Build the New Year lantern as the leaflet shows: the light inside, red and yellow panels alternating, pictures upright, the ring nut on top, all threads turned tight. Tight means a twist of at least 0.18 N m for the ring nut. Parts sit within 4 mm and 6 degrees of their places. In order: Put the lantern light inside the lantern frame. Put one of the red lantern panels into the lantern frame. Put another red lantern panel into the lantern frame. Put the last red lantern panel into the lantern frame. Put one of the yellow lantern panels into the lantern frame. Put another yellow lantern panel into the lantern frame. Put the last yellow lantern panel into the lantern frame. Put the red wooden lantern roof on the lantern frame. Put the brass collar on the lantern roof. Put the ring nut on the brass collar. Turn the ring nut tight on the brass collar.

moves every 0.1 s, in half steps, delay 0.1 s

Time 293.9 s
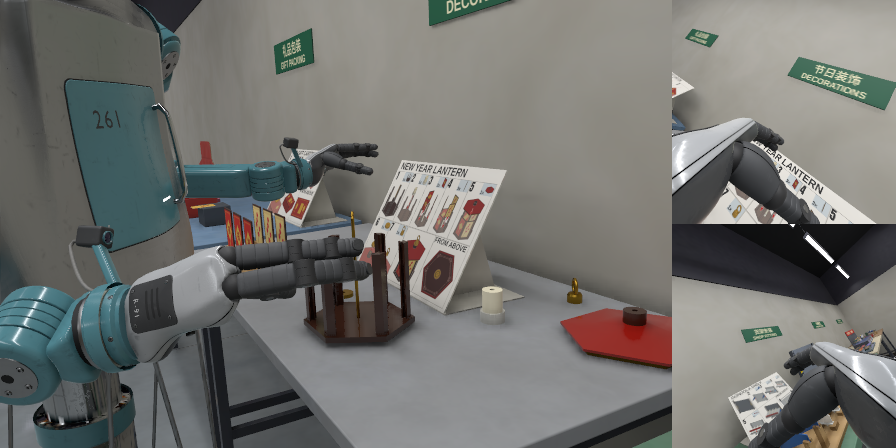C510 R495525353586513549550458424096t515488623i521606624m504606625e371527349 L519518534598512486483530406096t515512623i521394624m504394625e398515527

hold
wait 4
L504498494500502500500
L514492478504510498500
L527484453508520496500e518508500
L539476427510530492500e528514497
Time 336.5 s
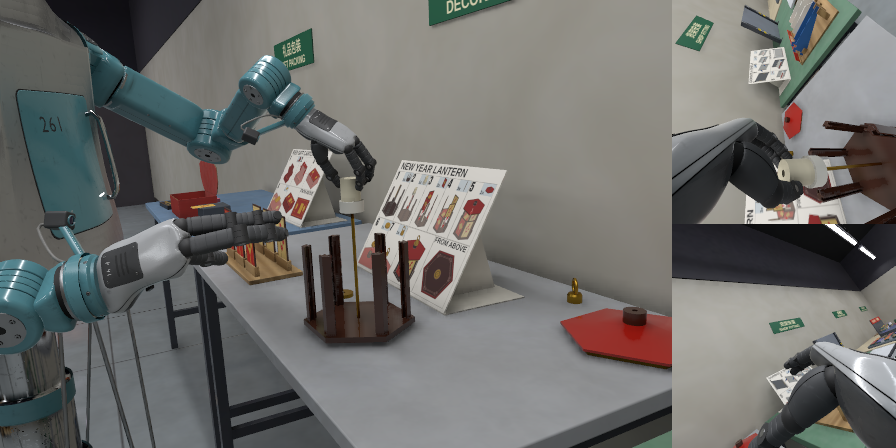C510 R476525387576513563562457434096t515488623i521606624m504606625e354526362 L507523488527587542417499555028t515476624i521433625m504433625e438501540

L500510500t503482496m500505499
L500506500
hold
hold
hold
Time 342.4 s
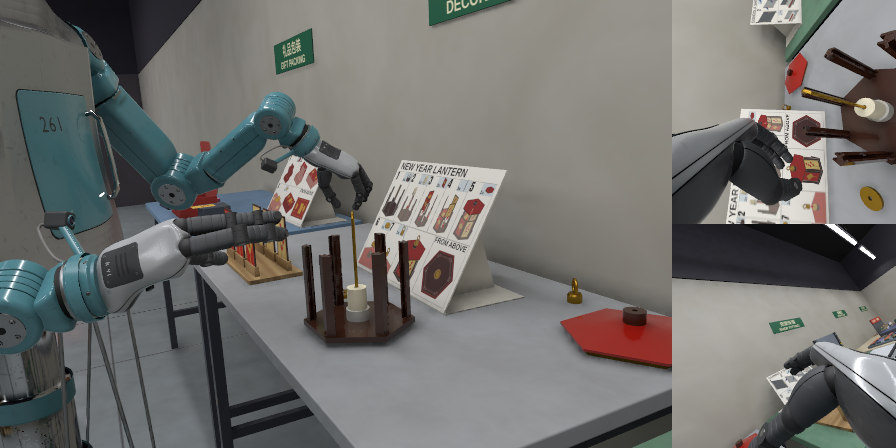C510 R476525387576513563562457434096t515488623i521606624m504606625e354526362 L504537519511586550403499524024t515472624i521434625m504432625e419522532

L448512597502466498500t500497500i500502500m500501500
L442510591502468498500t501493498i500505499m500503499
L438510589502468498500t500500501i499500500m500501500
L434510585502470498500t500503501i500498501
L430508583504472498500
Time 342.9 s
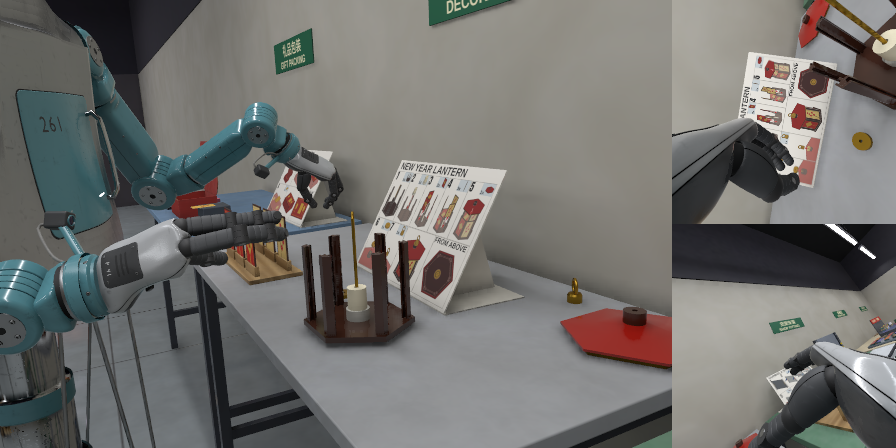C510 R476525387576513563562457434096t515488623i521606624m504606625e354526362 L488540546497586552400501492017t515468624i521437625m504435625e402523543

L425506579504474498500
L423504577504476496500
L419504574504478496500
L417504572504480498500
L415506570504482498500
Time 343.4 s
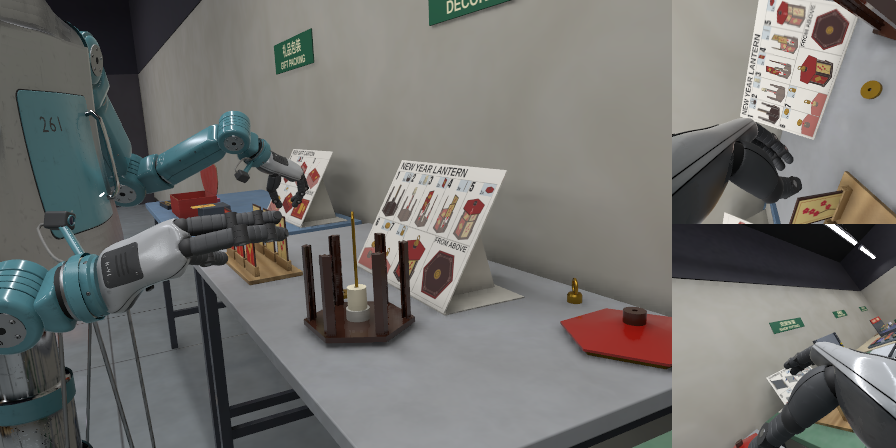C510 R476525387576513563562457434096t515488623i521606624m504606625e354526362 L469541564489585552404505473021t515471624i521436626m504435625e386521548

L413506566504484496500
L411510562504484496500
L417516556504486498500
L439524539502490498500
L462528523
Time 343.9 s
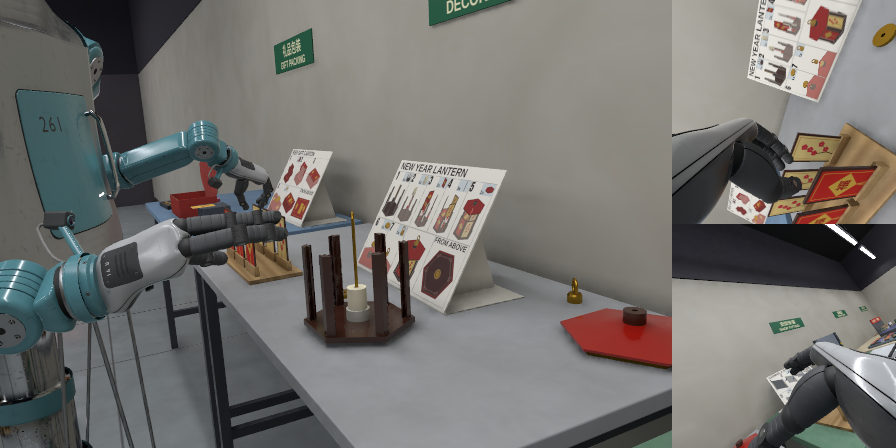C510 R476525387576513563562457434096t515488623i521606624m504606625e354526362 L448544581485584553408508461021t515471624i521436626m504435625e363517548

L482520510
hold
hold
hold
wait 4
L500518498t500496500i500504500m500504501
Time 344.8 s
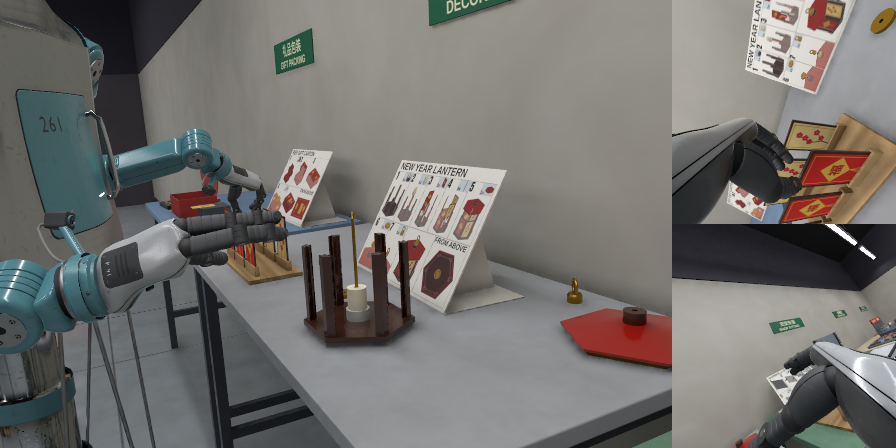C510 R476525387576513563562457434096t515488623i521606624m504606625e354526362 L444547583485584553409509460021t515471624i521436626m504435625e357516545

L502534498t500496499i500504499m500501500
L502542498t500498500i500503500m500501500
L500540500t500498499i500502499m500501499
L500526500t500498500i500502500m500502500
Lt499500500i500501500m501500500
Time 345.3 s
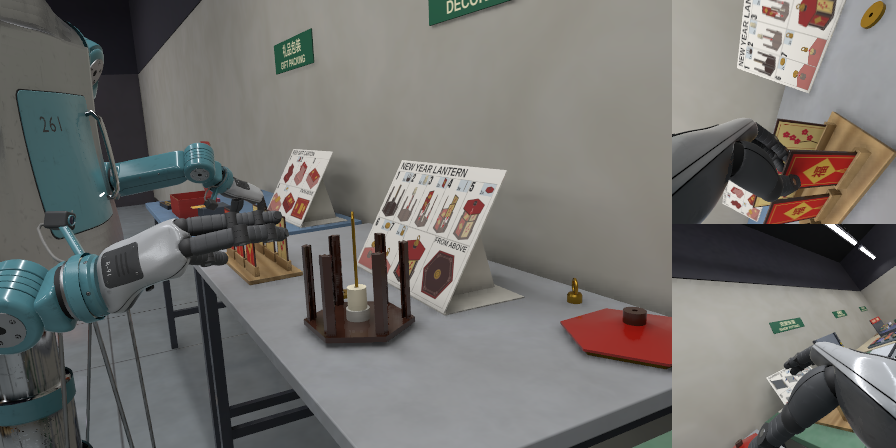C510 R476525387576513563562457434096t515488623i521606624m504606625e354526362 L444556582484584553409509460014t516467624i521440625m504437625e357519542

Lt500499500i500501500m501500500
Li500501500m500502500
Lt500496500i500505500m499504500
Lm499504500
Li500505500m500505500
Lt500497500i500505500m500505500
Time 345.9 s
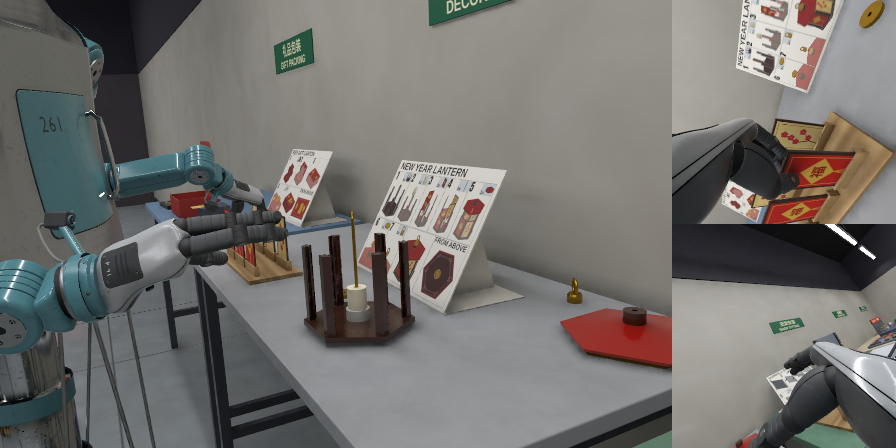C510 R476525387576513563562457434096t515488623i521606624m504606625e354526362 L445556582485584553409509460007t515464624i521444625m504441625e357519542

Lt500497500i500505500m500505500
Lt500496500m500505500
Lt500499500i500502499m500501500
Lt500497499i500503499
hold
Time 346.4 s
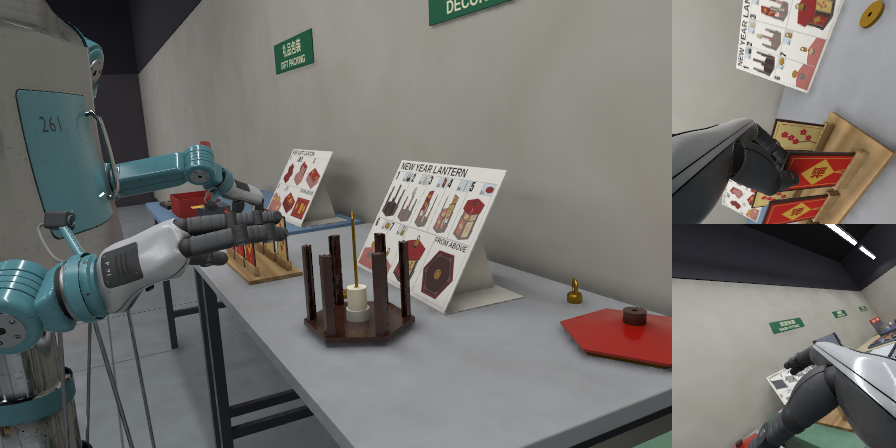C510 R476525387576513563562457434096t515488623i521606624m504606625e354526362 L445556582485584553409509460001t515463625i521447626m504446626e357519542

L500498500
L500486500
L500470500e500490514
L500460500e500488518
L498462500e502490516
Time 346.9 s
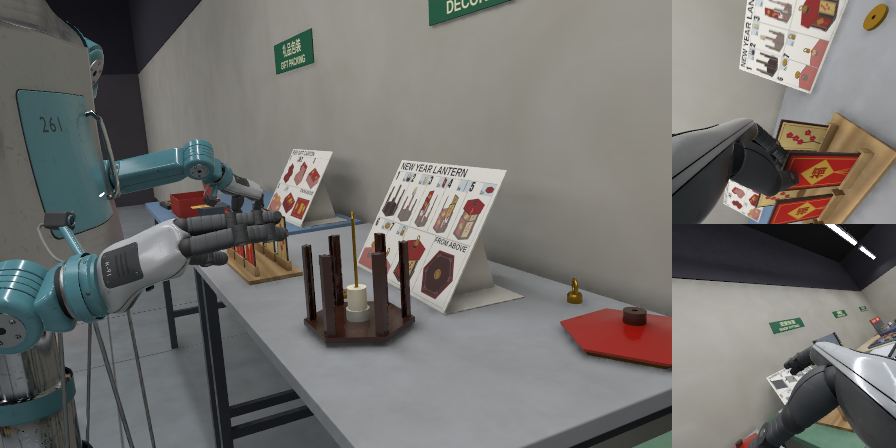C510 R476525387576513563562457434096t515488623i521606624m504606625e354526362 L445552582485584553409509460002t515463624i522447626m504445625e357518543

L500476500e502494508
Le502498502
hold
hold
hold
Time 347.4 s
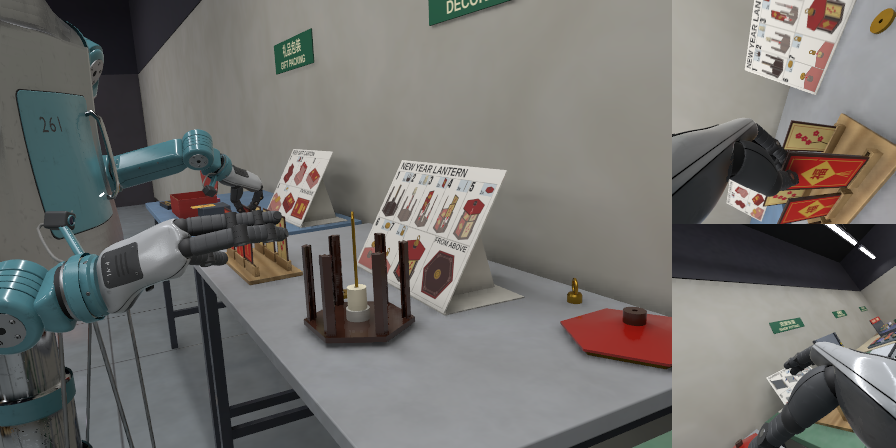C510 R476525387576513563562457434096t515488623i521606624m504606625e354526362 L445548582485584553409509460002t515463624i522448626m504445626e358517545

L502480498
L510458494500502500500
L530438481500508500500
L549428467498514500500
L567430455498516502500e573486547
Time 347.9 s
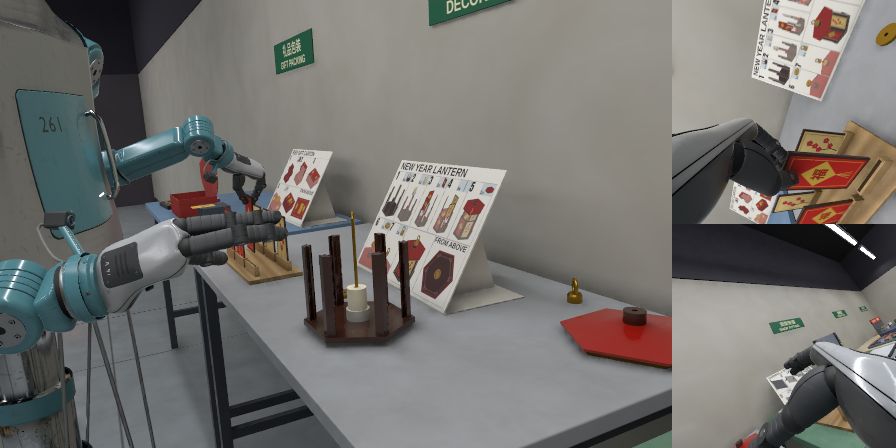C510 R476525387576513563562457434096t515488623i521606624m504606625e354526362 L450536579488584553407509465002t515463624i522448626m504445626e363515550

L577442447498518502500e587486544
L581450438498520502500e593488536
L581456434498520500500
L581460432498520500500
L581466428496520500500
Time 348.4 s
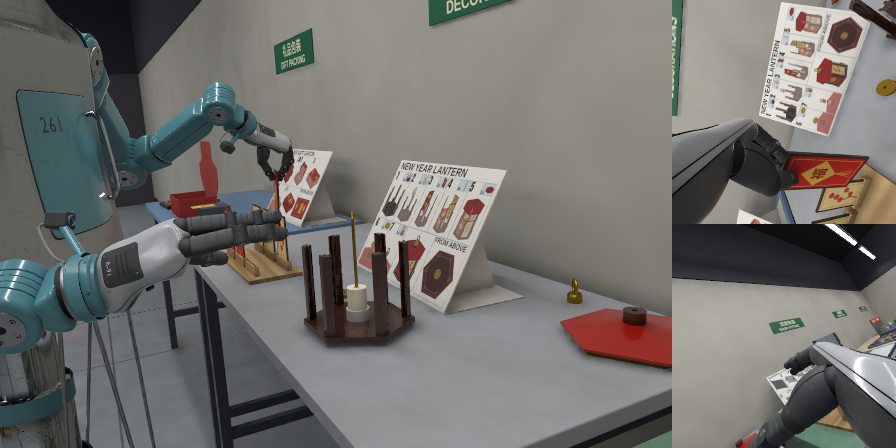C510 R476525387576513563562457434096t515488623i521606624m504606625e354527362 L469524564495584554402507479002t515463624i522448626m504445626e383512557

L579466427496520498500
L577468423498522498500t501497499m500501499
L575470421498522498500
L574472419498522498500
L572474417498524498500
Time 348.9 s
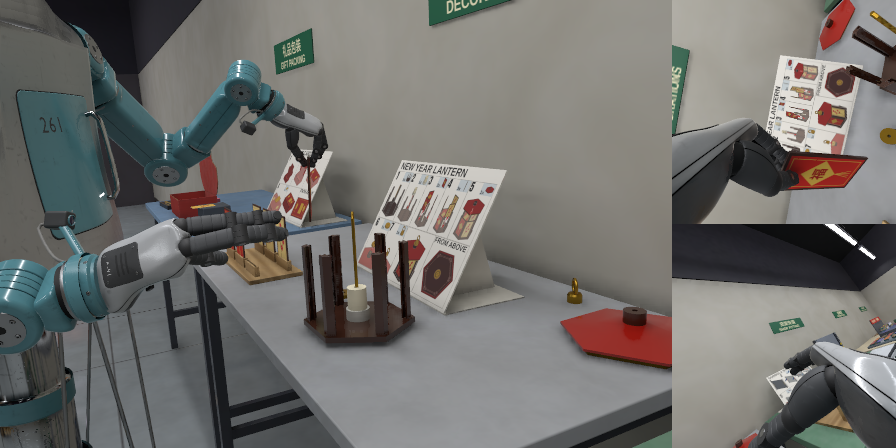C510 R476525387576513563562457434096t515488623i521606624m504606625e354527362 L489516544505585552400507497002t515463624i522448626m504445625e408512553

L568474413498524496500
L564476411500526496500
L562478409500526496500
L560482407500526498500
L556484405500526496500
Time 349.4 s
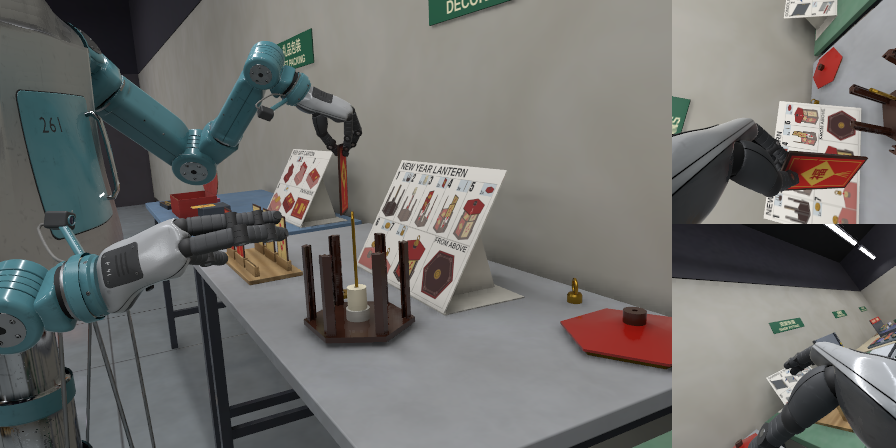C510 R476525387576513563562457434096t515488623i521606624m504606625e354527362 L508510518519585549403509521002t515463624i522448626m504445625e431510538

L552488401500526496500
L546492399500528496500
L542496397500528496500
L536504395500528496500
L526520397500528496500
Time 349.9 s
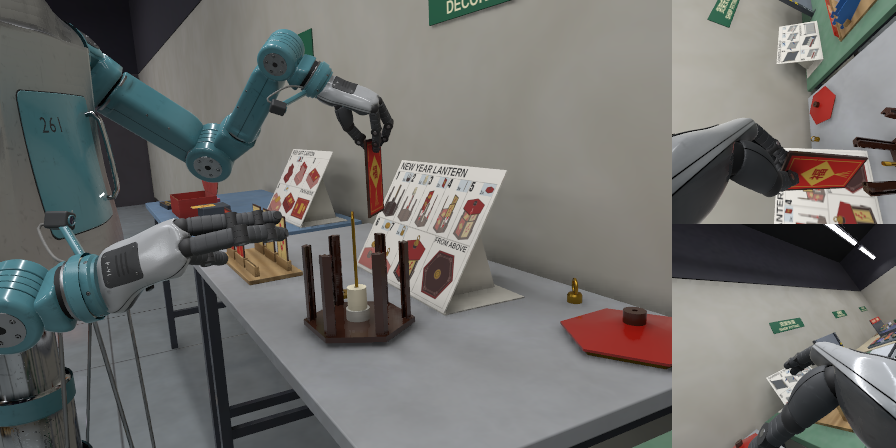C510 R476525387576513563562457434096t515488623i521606624m504606625e354527362 L521508491533584544411512544002t515463624i522448626m504445625e441508524

L516534406500524498500
L507542436500516498500
L501540466500510498500
L500528488
hold
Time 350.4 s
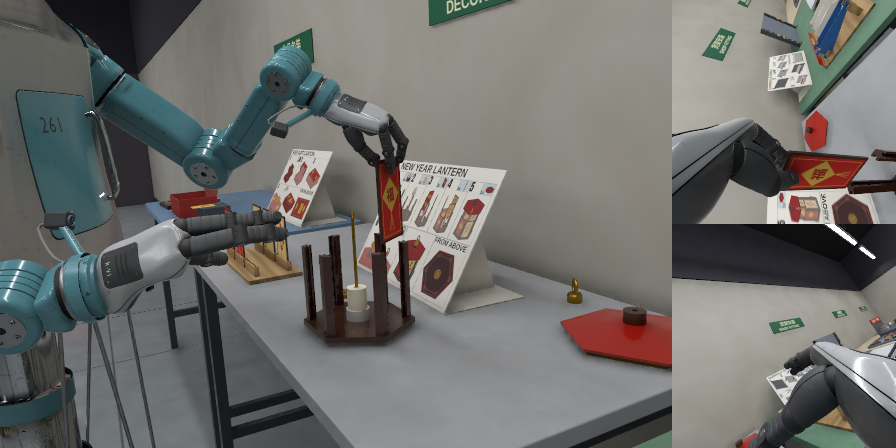C510 R476525387576513563562457434096t515488623i521606624m504606625e354526362 L523517477539583539418512556002t515463624i522448626m504445625e441511518

hold
hold
hold
hold
hold
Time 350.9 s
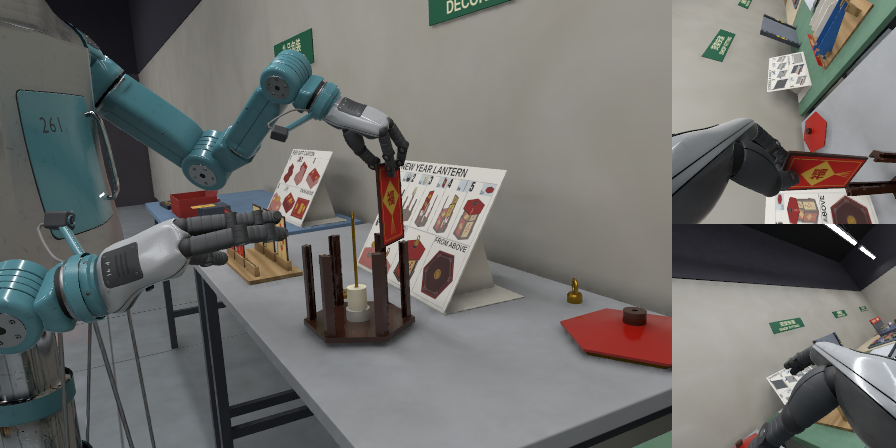C510 R476525387576513563562457434096t515488623i521606624m504606625e354526362 L523517476539583539418513556002t515463624i522448626m504445625e441512518

L500504500500500504500
L500508500498502506500
L500506500
L500504502
L500506502
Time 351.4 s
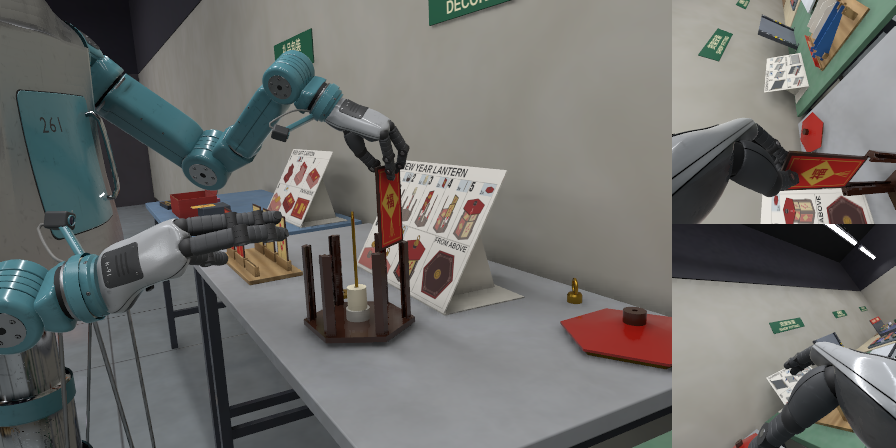C510 R476525387576513563562457434096t515488623i521606624m504606625e354526362 L523518476537585538418511556002t515463624i522448626m504445625e441512518

L500508500
L500510500
L500510500
L500508500
hold
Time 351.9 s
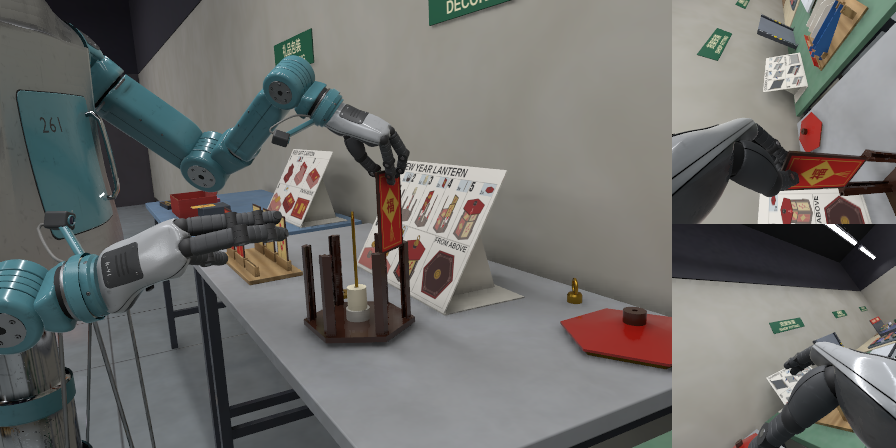C510 R476525387576513563562457434096t515488623i521606624m504606625e354526362 L523521477537585538418511556002t515463624i522448626m504445625e440512518

hold
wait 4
L500516500
L500534500
L500552500
L500564500
